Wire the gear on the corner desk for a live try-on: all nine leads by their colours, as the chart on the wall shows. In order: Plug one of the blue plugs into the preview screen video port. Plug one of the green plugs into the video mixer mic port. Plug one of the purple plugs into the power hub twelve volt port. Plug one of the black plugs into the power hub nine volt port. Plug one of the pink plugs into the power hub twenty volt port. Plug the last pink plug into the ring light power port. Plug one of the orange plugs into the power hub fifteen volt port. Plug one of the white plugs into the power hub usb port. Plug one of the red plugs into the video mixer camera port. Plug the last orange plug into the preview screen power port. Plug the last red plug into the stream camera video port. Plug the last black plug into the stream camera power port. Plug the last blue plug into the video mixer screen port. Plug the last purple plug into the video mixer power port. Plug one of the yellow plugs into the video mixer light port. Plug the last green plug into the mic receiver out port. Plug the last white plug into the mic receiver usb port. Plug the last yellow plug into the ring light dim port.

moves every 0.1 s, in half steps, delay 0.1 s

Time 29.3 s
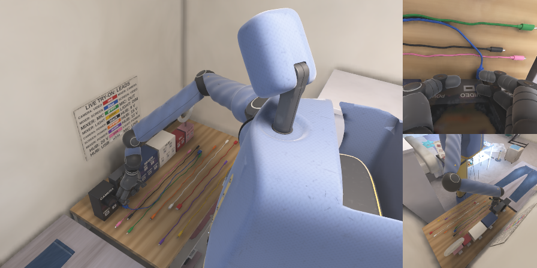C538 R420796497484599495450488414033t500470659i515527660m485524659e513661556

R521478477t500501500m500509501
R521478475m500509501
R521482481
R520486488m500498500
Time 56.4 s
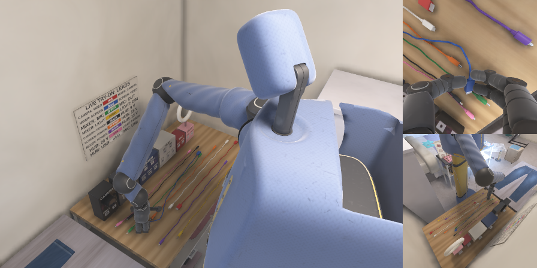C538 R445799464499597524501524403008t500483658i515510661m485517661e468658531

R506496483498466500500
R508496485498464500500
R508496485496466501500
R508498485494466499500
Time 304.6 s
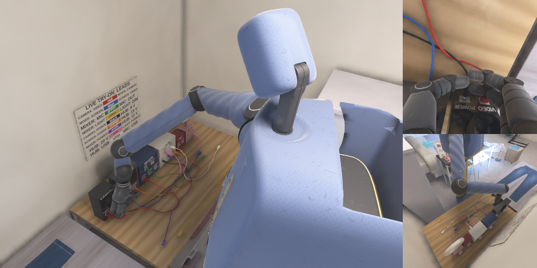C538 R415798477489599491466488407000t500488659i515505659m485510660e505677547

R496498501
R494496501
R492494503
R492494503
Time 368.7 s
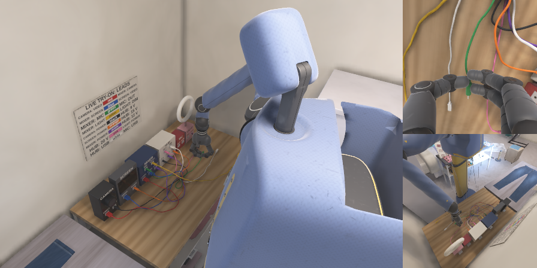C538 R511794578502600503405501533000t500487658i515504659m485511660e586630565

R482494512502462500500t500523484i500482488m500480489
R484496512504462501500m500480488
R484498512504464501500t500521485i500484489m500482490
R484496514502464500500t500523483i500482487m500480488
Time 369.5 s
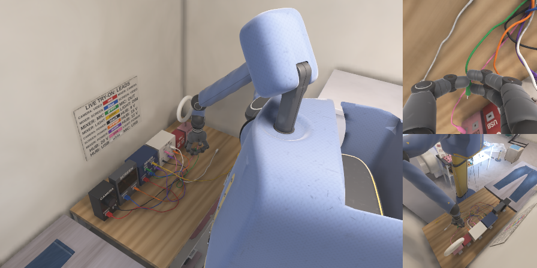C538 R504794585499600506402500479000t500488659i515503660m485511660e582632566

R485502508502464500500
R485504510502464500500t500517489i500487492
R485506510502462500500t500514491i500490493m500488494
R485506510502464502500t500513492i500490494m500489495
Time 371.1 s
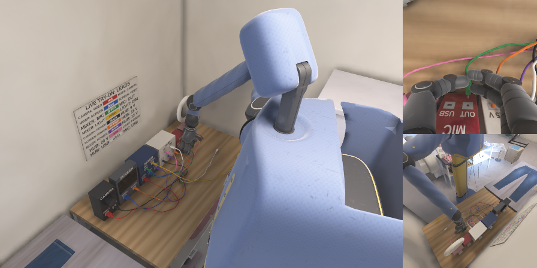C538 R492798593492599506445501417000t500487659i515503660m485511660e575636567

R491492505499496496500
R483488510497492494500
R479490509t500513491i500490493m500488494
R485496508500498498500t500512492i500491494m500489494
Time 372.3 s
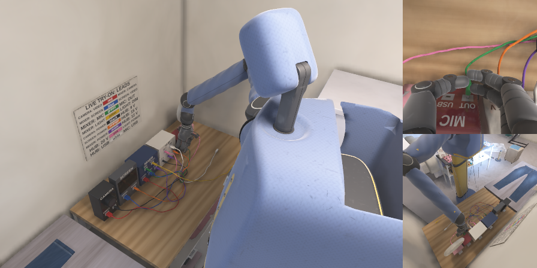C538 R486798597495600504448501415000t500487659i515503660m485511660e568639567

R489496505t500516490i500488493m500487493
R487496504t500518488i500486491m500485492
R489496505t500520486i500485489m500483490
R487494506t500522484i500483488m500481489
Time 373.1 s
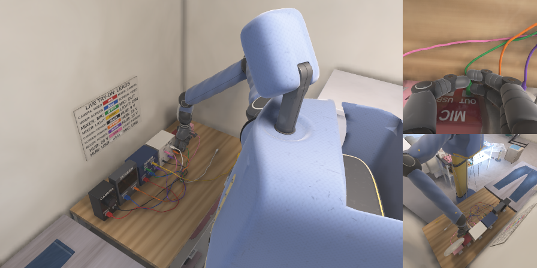C538 R484798598496600504448501415000t500488659i515503660m485511660e566640567

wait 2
R494496501t500521484i500485488m500482489
R498496500t500508493i500498495m500494495
R500496500t500493500i500514499m500507499
R502496496t500488500i500520500m500512500
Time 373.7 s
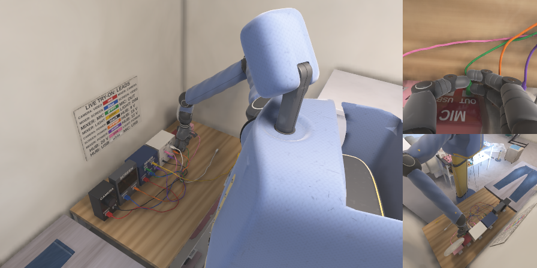C538 R484798598495600504448501415000t500488659i515503660m485511660e566640567

R516494488500506500500t500486501i500520501m500513501
R535494478500512500500t500490500i500512501m500509501
R546490470500522500500t500497500i500504501m500506501
R549484468498532500500
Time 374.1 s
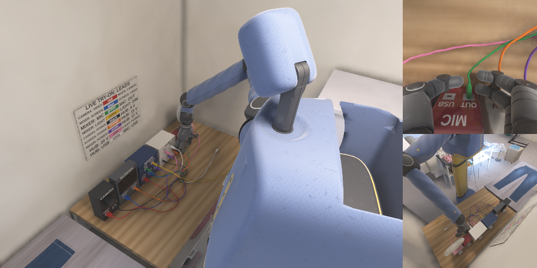C538 R487798597496600504444501417026t500475659i515524660m485522660e569638567

R546474472498538498500t500502500i500499500m500499500
R542468475498538498500
R543468483498536498500
R547474492498536500500
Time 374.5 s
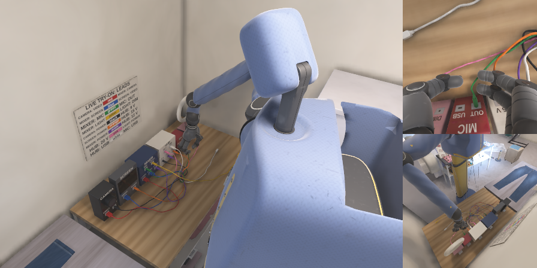C538 R497794591497600505425501434026t500475659i515524660m485524660e578634567

R552482503498536500500
R555490511498536500500
R554494517498538500500
R554496517496538499500
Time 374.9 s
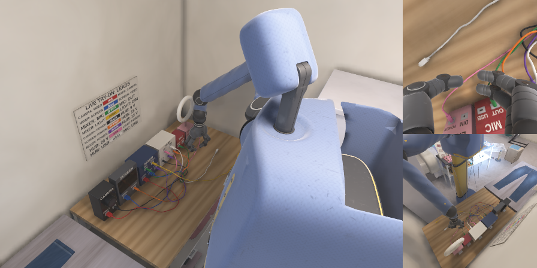C538 R507790591499600504410501457025t500476659i515524660m485523660e586629565

R554496517496536499500
R554496517498536500500
R556496517500536500500
R556496517500538500500
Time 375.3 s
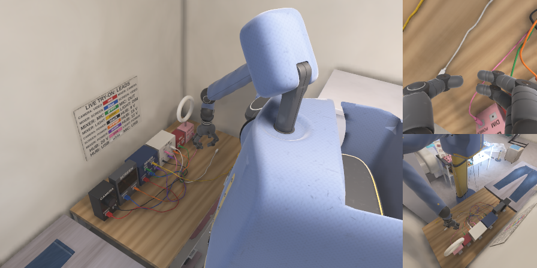C538 R519790595500600502401500484025t500476659i515524660m485523660e592626564

R556496517498538500500
R554498515498536500500
R549510512498536500500
R538522505498534500500
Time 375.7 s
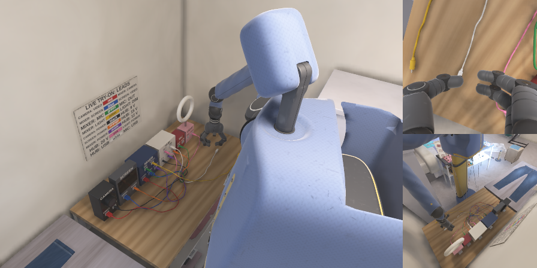C538 R531790600501600501401501512025t500476659i515524660m485523660e597623563

R522530503500526500500
R506530499500516500500
R501524496500508500500
R500512498500504500500
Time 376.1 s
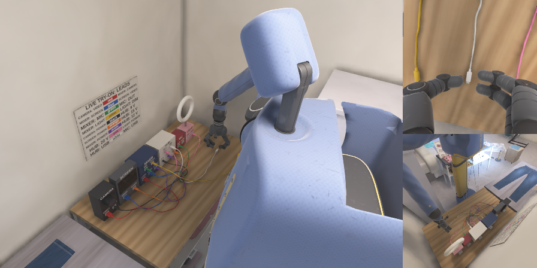C538 R536796601501600500405501531025t500476659i515524660m485523660e595625563

hold
hold
hold
hold
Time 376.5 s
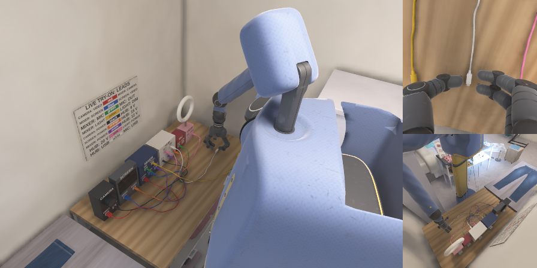C538 R536798601501600500405501533025t500476659i515524660m485523660e594626564

R500498498
hold
R502510498t500501499i500498499m500498499
R502530498499500496500t500507497i500494498m500494498
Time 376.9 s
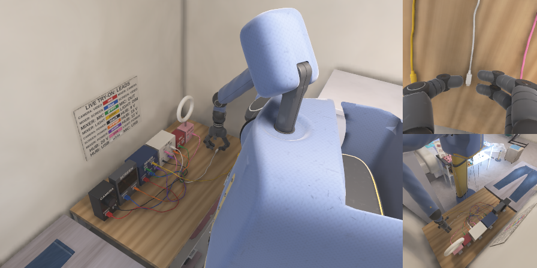C538 R536799601501600500405501533025t500476659i515524660m485523660e594626564

R500538498499500494500t500503499i500497499m500497499
R500528498t500508496i500493497m500493497
R502516498t500498502i500501501m500501501
R502508498500500500500t500497502
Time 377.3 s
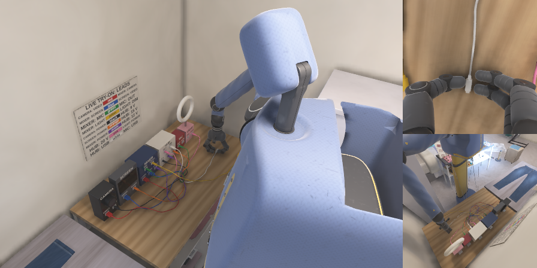C538 R536806601504600499406504533013t500482656i515518658m485518658e588631565

R502504496t500495503
Ri500504503m500504503
R501504496i500504503m500505503
Ri500504503
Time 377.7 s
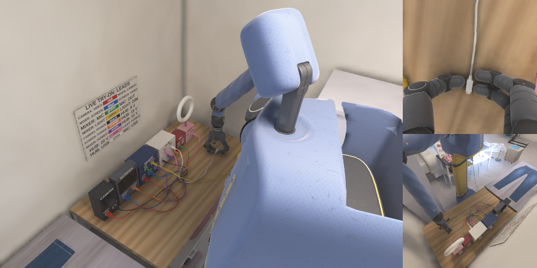C538 R536807601504600499406504533018t500478658i515519658m485518658e588631565

Rt500498501i500505503m500505503
Rt500505501i500498502m500498502
R501502496
Ri500497502m500497502
R501502496t500504500i500497501m500497501
Rt500503500i500496501m500496501
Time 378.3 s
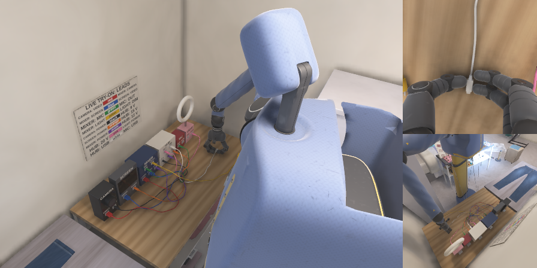C538 R536806601503600499406504533011t500483659i515516659m485516659e588631565

Rt500499500i500496501m500500501
Ri500496501m500501501
Ri500496501
Ri500496501
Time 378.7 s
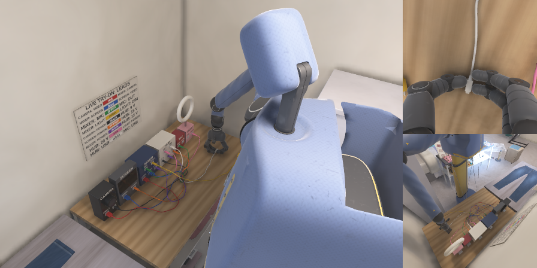C538 R535806601504600499406504533008t500483659i515512659m485515659e588631565

Ri500496501
Ri500496501
Ri500496501
Rt500502499i500499500m500499500
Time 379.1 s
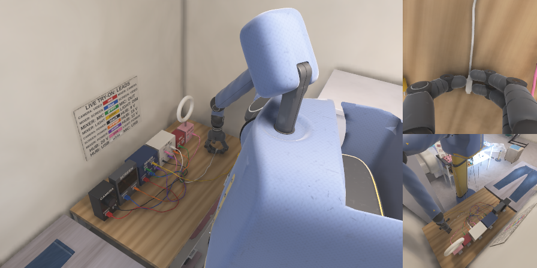C538 R536806601503600499406504533008t500482659i515509660m485515659e588631565

Rt500505498i500499499m500498499
Ri500499499
Rm500498500
hold
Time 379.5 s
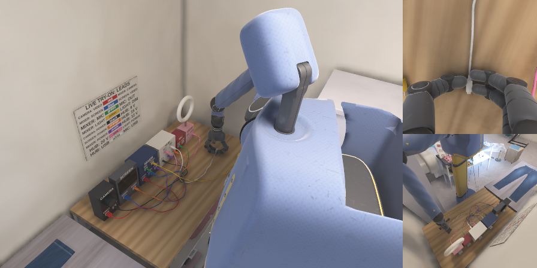C538 R536806601504600499406504533006t500483658i515509659m485515659e588631565

hold
R503498494
R503492494
R502486496
R502480498
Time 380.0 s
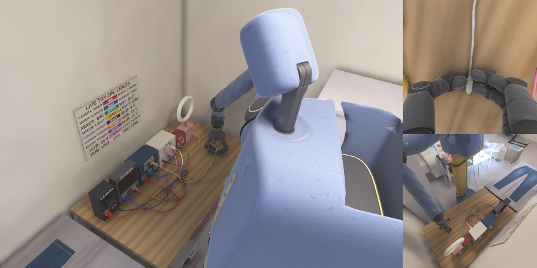C538 R536806601504600499405504532006t500484658i515510660m485515660e588631565

R500474498
R500472498
R502478496
R502488496
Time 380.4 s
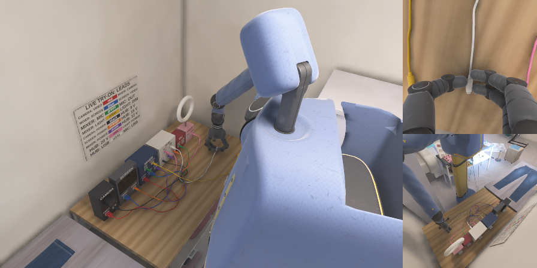C538 R536801601504600499406504532006t500484658i515510660m485515660e590629565

hold
hold
hold
R498480498500494500500t500507496i500494497m500493497
R496462498502486500500t500513493i500489494m500489494
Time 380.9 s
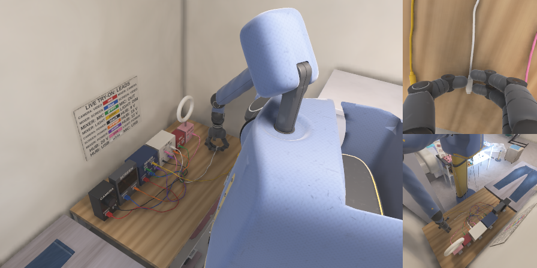C538 R536801601504600499405504532006t500484658i515510660m485515660e591628564

R494452499504476502500t500517490i500486492m500486492
R488450496503468504500
R484450498503464504500t500517489i500486492m500486493
R478452499501464504500
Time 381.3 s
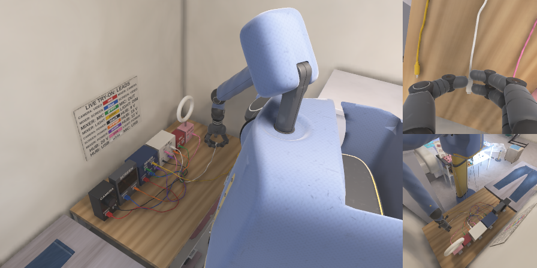C538 R534791601502600502401502513004t500485658i515509660m485514659e597622563

R468462498501464504500
R460470495501462504500t500517489i500485492m500486493
R454478494501462504500
R452486494501464504500
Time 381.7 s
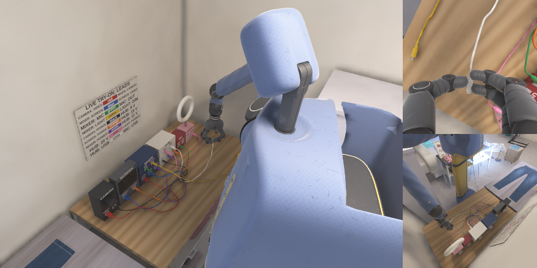C538 R527784601499600503401499489004t500485658i515509660m485514659e598621562

R453492492501464504500
R455498492501464506500
R452502494501462506500t500516490i500486492m500487494
R452508496501462506500i500487492
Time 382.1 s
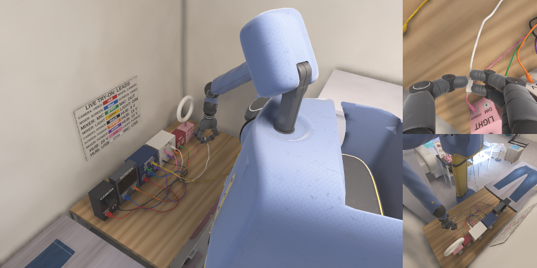C538 R516783600494600502409495459003t500485659i515509660m485514659e594623564

R454514498501464506500i500486492
R458522501499464506500i500487492
R464528501499462506500t500514491i500488493m500489494
R469532506499462506500t500516490i500487492m500487493
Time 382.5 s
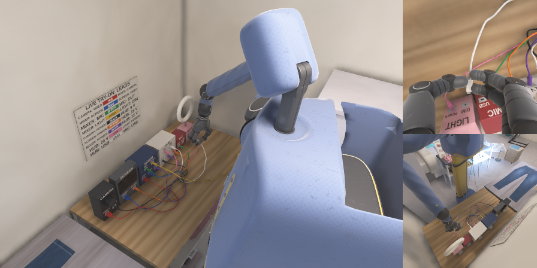C538 R507787600490599500422492438004t500485659i515508660m485514660e590627565

R470534510499464506500t500517489i500486491m500486493
R470530512499466504500t500518488i500485491m500485492
R470522512499474504500
R472510513500482502500
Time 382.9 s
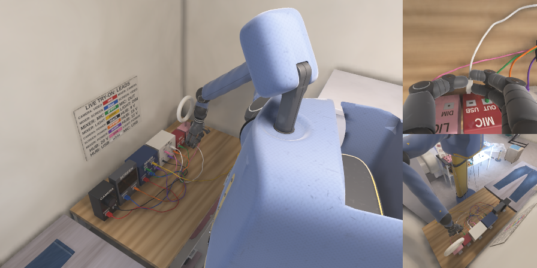C538 R499795603487599495444488418003t500485659i515508660m485513660e580635566

R481504510502490502500
R489500505502494502500
R498498502
hold
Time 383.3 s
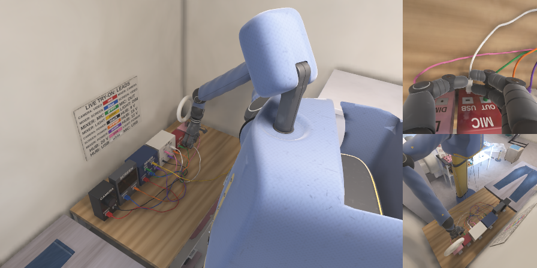C538 R495797605486599494450488414003t500485659i515508660m485513660e578637566

R500496498
hold
hold
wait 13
R490498503506500489500e461514503
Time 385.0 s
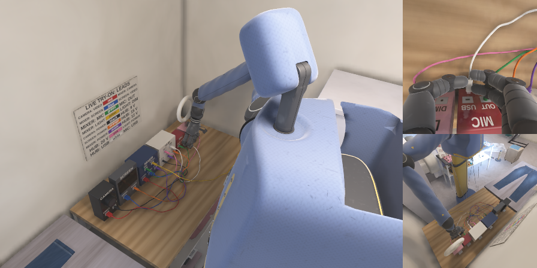C538 R495797605486599494450488414003t500485659i515508660m485513660e578637566

R479498507511502481500
R472496511510502485500
R481496506505500493500
R491498505
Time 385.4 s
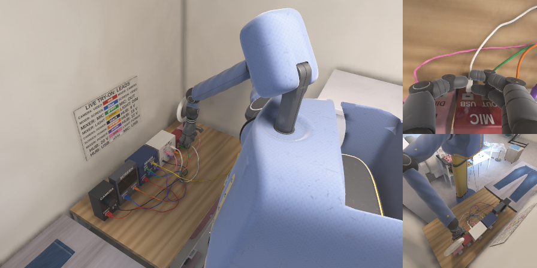C538 R492797607494600500449497414003t500485659i515508660m485513660e570640567

R494498501
R496500499
R494502499
R494500499
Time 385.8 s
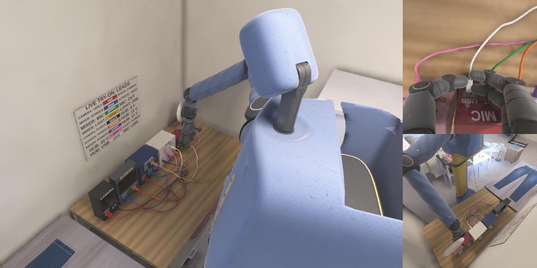C538 R490797608495600500449497414003t500485659i515508660m485513660e569640567

R492498501
R490496501
R487494504
R483494506
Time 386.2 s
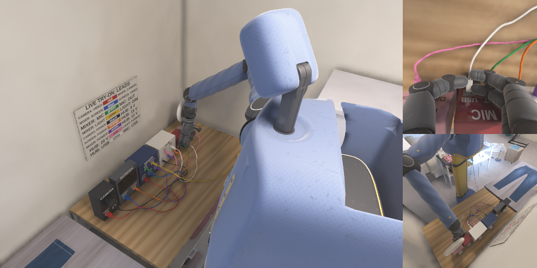C538 R490797608495600499449497414003t500485659i515508660m485513660e568641567

R481494508
R479494509
R474494511
hold
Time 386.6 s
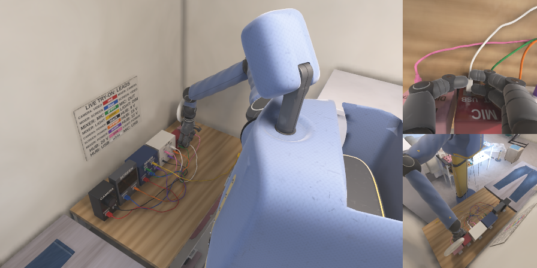C538 R490797609495600499449497414003t500485659i515509661m485513660e567641567

hold
hold
hold
hold
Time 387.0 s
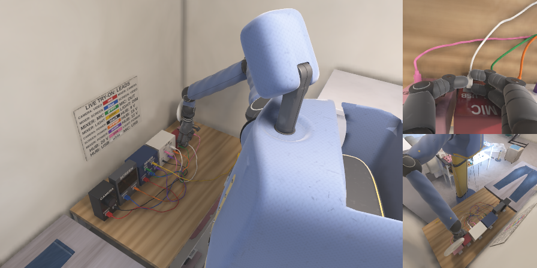C538 R488797609495600500449497414004t500485658i515510663m485513660e567641567

hold
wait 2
R494496501t500510495i500491495m500492497
R498496498502500500500t500501500i500499500m500499500
R500496498t500498500i500502500m500501500
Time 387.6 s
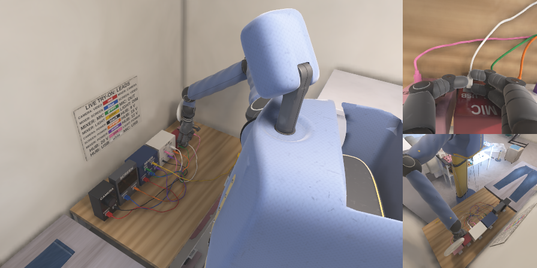C538 R488797609495600500449497414004t500485659i515510663m485513660e567641567

R500496498t500497500i500503500m500503500
R502496496500502498500t500496499i500505499m500505500
R507498493501502496500t500494500i500510499m500508501
R509498489501502496500t500497500i500508498m500509501
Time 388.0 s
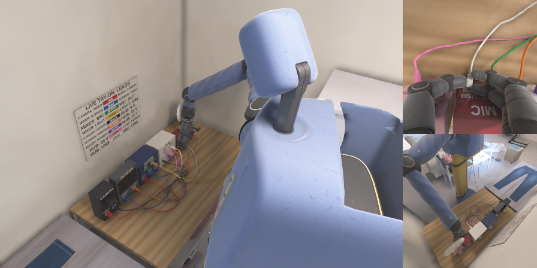C538 R488797609495600501450498414008t500482659i515513663m485514659e567641567

R511500489501502496500i500505498m500509501
R513502490502502496500
R511502489502500496500i500500499m500505501
R509502491501500496500
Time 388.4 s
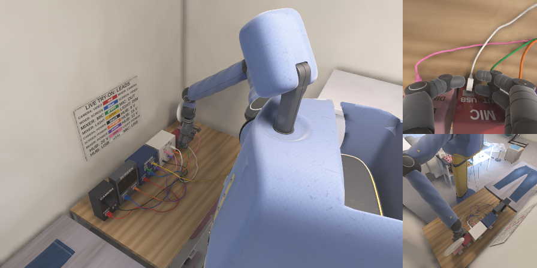C538 R490797608497600501448499414019t500479659i515520660m485521659e568641567

Rm500504503
hold
hold
R501504494t500505500i500495500m500498502
R501506494m500497501
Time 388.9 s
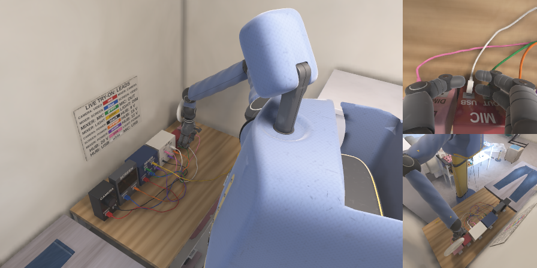C538 R491797607498600501448499415019t500479659i515519660m485522659e568641567

Ri500495500m500497501
Rt500503500i500495500m500497501
Rt500503500i500495500m500497501
Rt500503500i500495500
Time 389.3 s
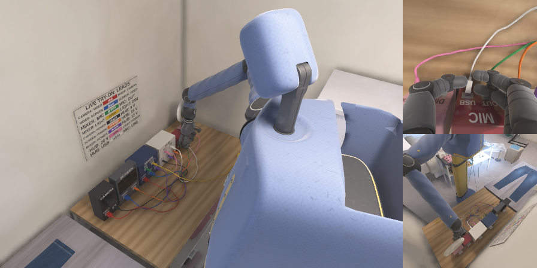C538 R491797607498600500448499415009t500484659i515514660m485518659e568641567

Rt500503500i500495500m500497501
Rt500504500i500496500m500497501
Rt500504500i500497500m500497501
Rt500501500i500499500m500501501
